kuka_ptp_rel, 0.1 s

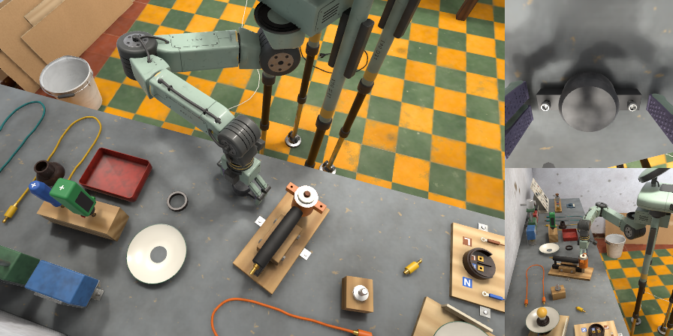R joints 37 95 -82 134 100 -93 88, 517 174 12, 0 0 -100, 17 -98 0, 117. Torso joints 602. Base. Camera 750 466 824, -32 -34 -89, -74 68 0

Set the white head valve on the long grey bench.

PTP_REL {A1 -0.05, A2 0.43, A3 1.18, A4 -0.25, A5 1.09, A6 -0.58, A7 -0.03}
